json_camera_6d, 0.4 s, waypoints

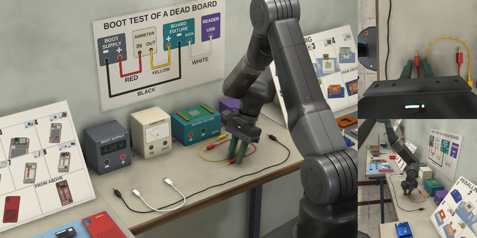R 180 125 1771, -24 93 26, -62 -36 70, 28. Camera 968, -3 -88 -47
{"arm": {"position": [0.180, 0.125, 1.771], "rotation": [-0.743, -0.010, -0.669, -0.623, -0.356, 0.697], "gripper": 0.028}}

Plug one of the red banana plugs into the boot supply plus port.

{"arm": {"position": [0.181, 0.125, 1.772], "rotation": [-0.743, -0.009, -0.669, -0.623, -0.357, 0.696], "gripper": 0.000}}
